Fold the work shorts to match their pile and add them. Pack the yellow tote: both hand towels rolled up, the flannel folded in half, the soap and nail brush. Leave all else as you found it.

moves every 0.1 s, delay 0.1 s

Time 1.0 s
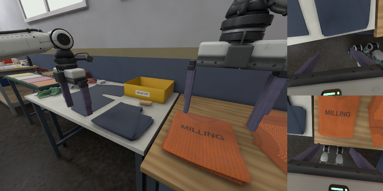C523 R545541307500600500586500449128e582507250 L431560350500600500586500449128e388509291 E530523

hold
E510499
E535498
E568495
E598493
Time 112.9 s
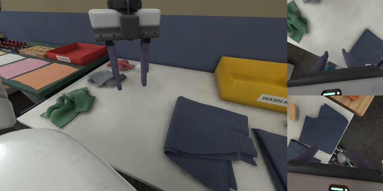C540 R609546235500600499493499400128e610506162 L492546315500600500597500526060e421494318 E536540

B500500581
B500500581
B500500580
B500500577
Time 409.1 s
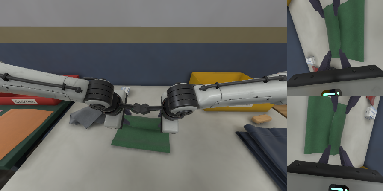C535 R520597334496588547509453588035e596526289 L483597338514588545490547412033e405514288 E500536

R500501511482500502500 L501501511482500501500
R500500511482500502505 L501500511482500502500
R501500512483500502500e482502509 L501500511482500502500
R501500511484500501500 L501499510484500502500
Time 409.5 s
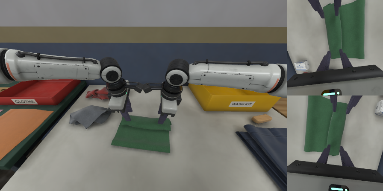C535 R520597339493597521511480597040e592528291 L483597343511597520489521403038e412517292 E500536

R500499506490500501500 L500500506490500501500
L500500502497500500505
R500499500
hold
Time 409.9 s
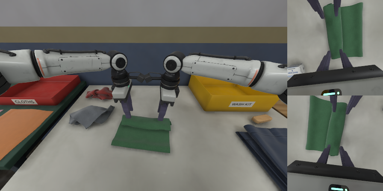C535 R521597341491600505511496599040e587529294 L483597346510599503489504401038e419521296 E500536

hold
L500500501500499500497
hold
L500500500500500500500
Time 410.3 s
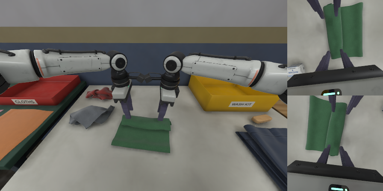C535 R521597342492599506511495599040e587529294 L483597346510599504489505401043e419521296 E500536

hold
hold
R501507504499500500500 L500507504499500500500
R501515507497500500500 L501515507498500500500
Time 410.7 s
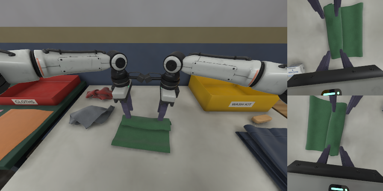C535 R521597342492599506511495599040e587529294 L483597346510599504489505401040e419521296 E500536

R501519509496500500500 L501518509497501501500
R501517508497501500500 L501517508497501501500e513510505
R501513504 L501513505498500500500e509506503
R500510501 L501510502
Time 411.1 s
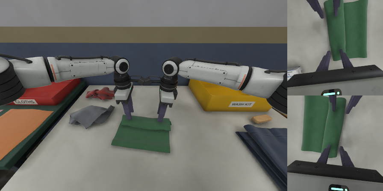C535 R521604345492600501512500599040e584533295 L484604349509600499488500401040e424526298 E500536

R500509500 L500508501
R500509500 L500509500
R500509500 L500509500
R500508500500500501494 L500508500500500500495
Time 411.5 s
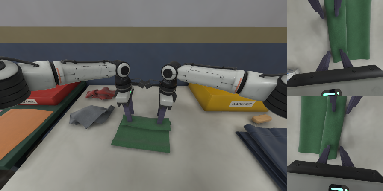C535 R521608345492600501512500599040e584535296 L484608350509600499489500401040e425528299 E500536

R500506499 L500506499
R500504499500500500489 L500504498500500500489
R500504499 L499504497
R500504498500500499494 L499504497500500500484
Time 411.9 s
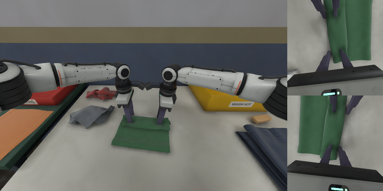C535 R521609345491600501512500599030e584536296 L484609350509600499489500401040e425529299 E500536

hold
R501504498500499500494 L500504497500500500478
R501503497
R501503498500500500494 L499503499500500501490
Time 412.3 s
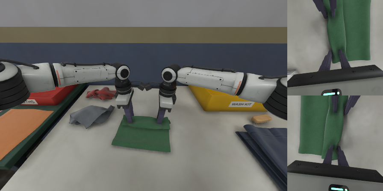C535 R521609344491600501511500599018e584536296 L484609348509600499488500401020e424528299 E500536

hold
R501503498500500500495 L499504498500500500495
hold
R501504498499500499495 L499504498499500500495
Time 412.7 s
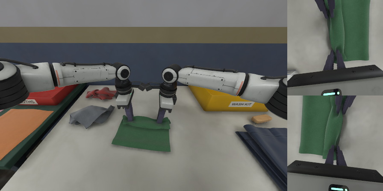C535 R521609344490600502511499599009e585536295 L484609348509600500488501401011e423528299 E500536

R501504498499500499495 L499504497499500500495
R501504497 L499504497500500501495
R501503497500500500500 L499504498500500501495
R501503498501500500500 L499504498501500500495
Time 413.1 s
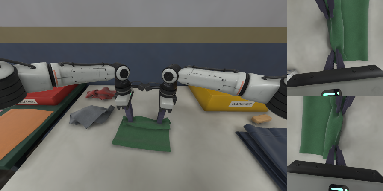C535 R521609343491600502511499599007e586536295 L484609347509600500488501401009e423528298 E500536

R501503499501500499500 L498503499
R501502499502501499500 L498502499502500500500
R501499498507500498500e508491496 L498500498508500500500
R501496497513500498500 L498496498513500500500
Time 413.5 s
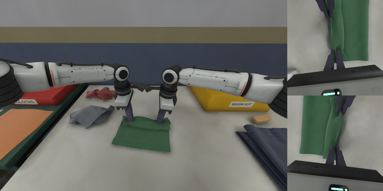C535 R521609343491599505512496599007e587535295 L484608347510599502488503401009e421527298 E500536

R501493497516500498500 L498493497515500499500
R501492498516500498500 L499493498516500498500e482482489
R501491499515500498500 L499492499517500498500
R501491498514500498500 L499490498515500499500
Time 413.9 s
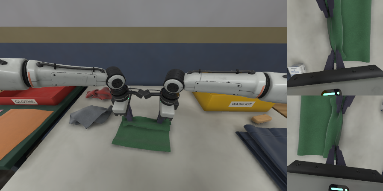C535 R521606342494596526511474596006e592530292 L484606346512596524489525404008e413520294 E500536

R500494499509500499500 L499494498509500499500
L500498500
hold
hold
